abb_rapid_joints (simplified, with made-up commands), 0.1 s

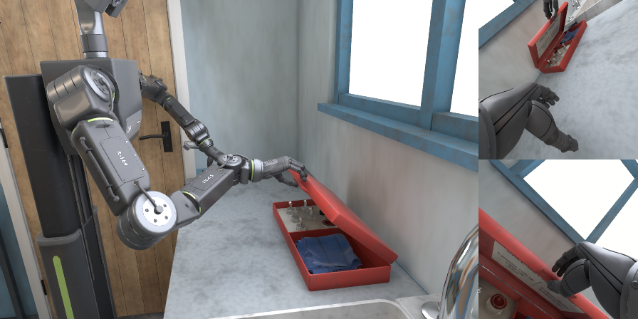R joints 26 32 -55 109 -38 -58 77, 578 -104 196, 73 0 -69, 69 0 73, 15, tips 12 25 105, 17 52 106, 3 52 106, -10 53 102, -23 54 91. L joints 43 86 -87 127 30 -21 38, 359 278 97, 4 -3 -100, -82 57 -5, 72, tips 13 3 104, 17 -82 105, 4 -82 105, -10 -82 102, -24 -82 89. Torso joints 811. Base. Camera 348 -926 514, 8 96 -28, 99 -9 -5
T_ROB_R: MoveAbsJ [26.1,31.6,-54.6,109.0,-38.2,-57.9,77.3], v10, fine, tool0;
T_ROB_R: g_MoveTo 14.6;
T_ROB_R: Set_thumb [12.3,25.0,104.6];
T_ROB_R: Set_index [17.5,52.2,105.6];
T_ROB_R: Set_middle [3.4,52.1,105.6];
T_ROB_R: Set_ring [-10.2,52.8,101.9];
T_ROB_R: Set_little [-23.1,54.1,91.4];
T_ROB_L: MoveAbsJ [42.9,86.4,-87.3,126.6,29.6,-20.9,38.0], v10, fine, tool0;
T_ROB_L: g_MoveTo 72.3;
T_ROB_L: Set_thumb [12.6,3.2,104.3];
T_ROB_L: Set_index [17.3,-81.8,105.2];
T_ROB_L: Set_middle [3.6,-81.6,105.4];
T_ROB_L: Set_ring [-10.4,-81.9,102.4];
T_ROB_L: Set_little [-23.5,-82.2,88.8];
Set_torso [811.4];
Set_base [0.0,0.0,0.0];

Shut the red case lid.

T_ROB_R: MoveAbsJ [22.9,31.9,-56.1,108.0,-47.5,-56.8,83.7], v150, fine, tool0;
T_ROB_R: g_MoveTo 11.8;
T_ROB_R: Set_thumb [13.3,28.0,103.6];
T_ROB_R: Set_index [17.4,51.8,104.8];
T_ROB_R: Set_middle [3.4,52.0,105.6];
T_ROB_R: Set_little [-23.0,54.0,91.4];
T_ROB_L: MoveAbsJ [43.0,86.4,-87.2,126.7,29.8,-20.9,37.9], v10, fine, tool0;
T_ROB_L: g_MoveTo 72.5;
T_ROB_L: Set_thumb [12.7,3.4,104.9];
T_ROB_L: Set_index [17.3,-82.0,105.2];
T_ROB_L: Set_middle [3.6,-81.3,105.3];
T_ROB_L: Set_ring [-10.4,-82.1,102.4];
T_ROB_L: Set_little [-23.4,-82.6,89.1];
Set_base [0.1,-0.1,0.0];
